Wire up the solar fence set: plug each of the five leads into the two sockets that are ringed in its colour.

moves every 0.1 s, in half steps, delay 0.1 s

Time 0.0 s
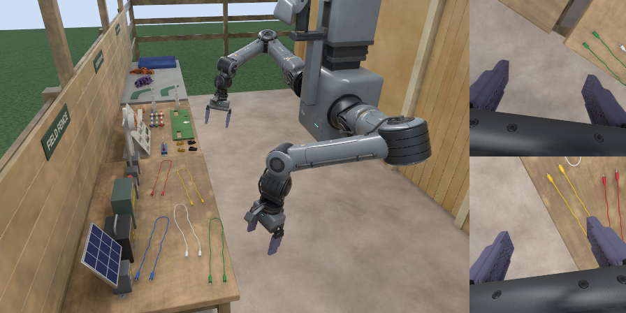C530 R475674634483598486402485510094e540582689 L517683439485599503446489583094e590584413

hold
B499499503
B498496510
B497493519
B495489529
B493485539
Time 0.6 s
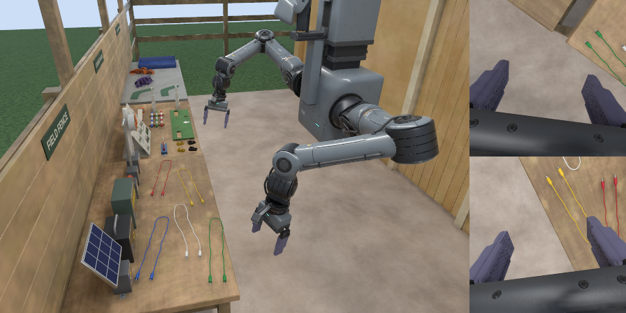C530 R471674631484598485401485505094e533582689 L524683438485599502441489580094e599584416

B491482547
B490479555
B489476561
B488474567
B488473572
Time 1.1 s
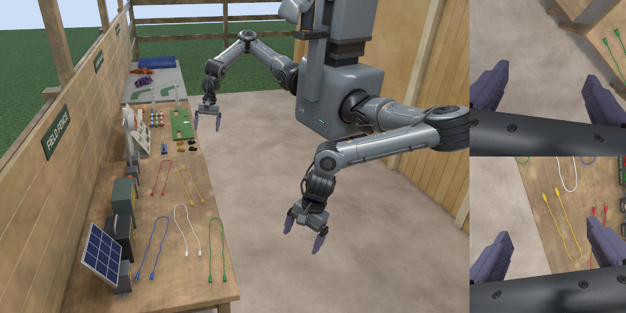C530 R460674615488598482403485483094e508582686 L554683439485599499425489565094e632584434

B487471575
B487470577
B487470578
B487470578
B487471577
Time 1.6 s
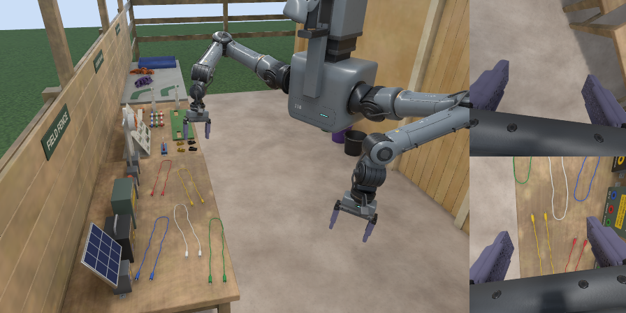C530 R452674591494598479412485455094e476582673 L593683450486599494409489540094e669584469

B487472574
B488473570
B489475564
B490478558
B491481552
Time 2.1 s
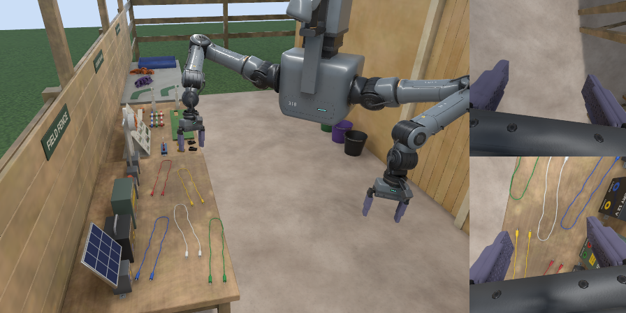C530 R450674569499598478427485434094e452582654 L623683469488599491402489515094e692584507

B492483544
B493486535
B495490526
B497494517
hold
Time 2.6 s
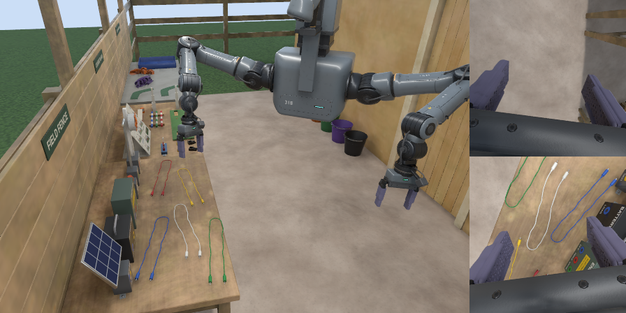C530 R451674558502598478436485425094e443582643 L636683481489599489401489503094e699584527

hold
hold
hold
hold
R489496518500500500480
R478494535500502500460
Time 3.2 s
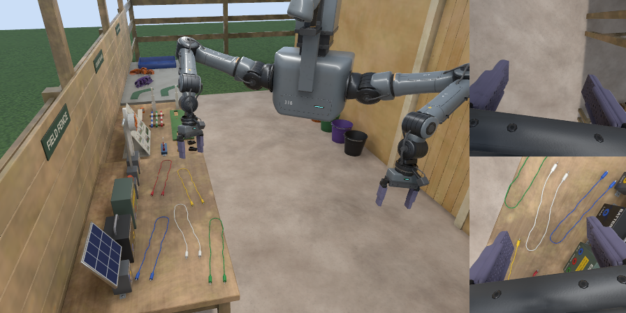C530 R451674558502598478436485425094e443584645 L636683481489599489401489503094e699584527

R477494541498504498460e506538552
R477494541498504498460e514506547
R477494541498506498500e522474540
R474492546499508496460e530452537
R463490563497512491466e545432544
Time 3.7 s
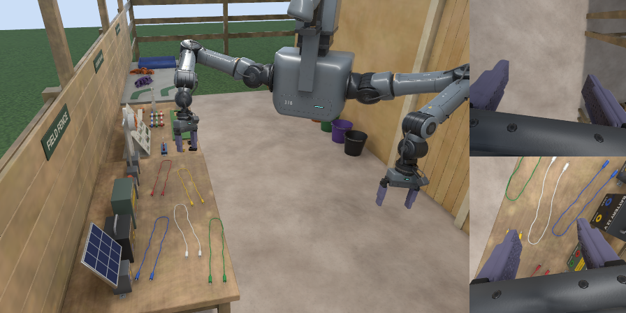C530 R444672569503597477432485428057e447583658 L636683481489599489401489503094e699584527

R452488581494520489500
R446486590492526487500
R448486591492526487500
R449486589490526488500
R449488589490526488500
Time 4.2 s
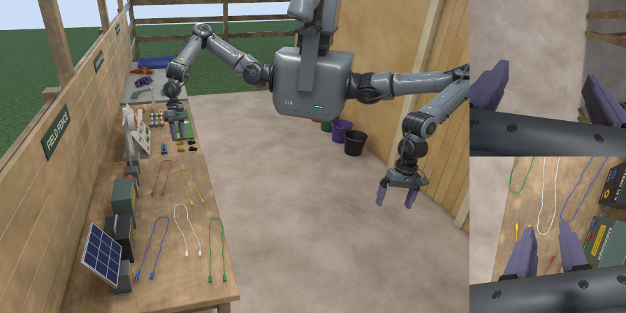C530 R431668592509595469418489444030e463569674 L636683481489599489401489503094e699584527

R448488591490526488500
R448486591488526488500
R449486589488528490500
R449488587488528490500
R449486589488526490500
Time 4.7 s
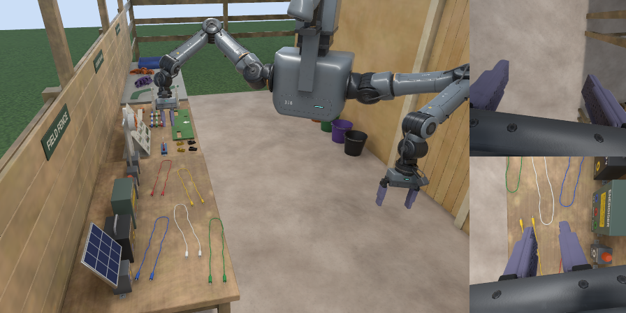C530 R416664617509589456405494469030e473569683 L636683481489599489401489503094e699584527

R447486588487526492500
R447486588487526494500
R449486589487526494500e509526522
R449488587490520496500e498524512
R455490578494512499500
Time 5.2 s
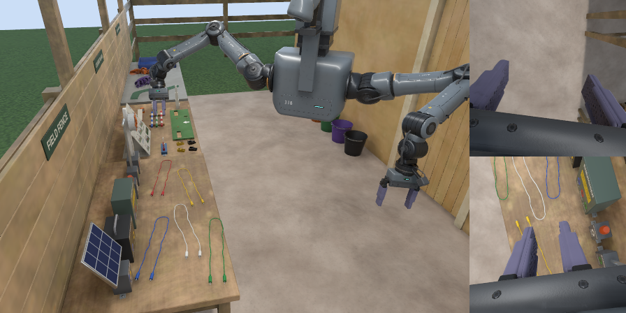C530 R401660641503582443400499493030e475574688 L636683481489599489401489503094e699584527

R464490559496506499500
R477494541
R489498518
hold
hold
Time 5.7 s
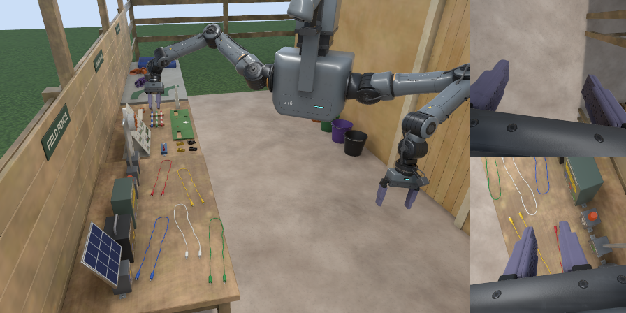C530 R394658653502581441400500497030e472575687 L636683481489599489401489503094e699584527

R500500500
hold
R500504500 L500504500
R500510500e502510502 L500510500e500508500
R500516500e502518502 L500516500e500518500
R500522500e502524500 L500522500e502524500
